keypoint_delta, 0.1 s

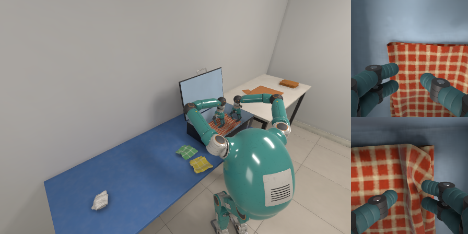R 572 953 1358, 10 99 9, 65 0 -76, 28, tips 0 -23 146, 12 22 146, -12 22 147. L 358 885 1177, 0 100 0, -64 0 77, 25, tips 0 22 145, 12 -21 146, -12 -21 146. Base. Camera 1011, -1 56 83, 100 1 0

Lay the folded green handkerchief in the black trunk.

R493472498493500508509500490t500494500i500506500m500506500 L500500500497500503502500496t500499500i500499500m500500500 B500500500
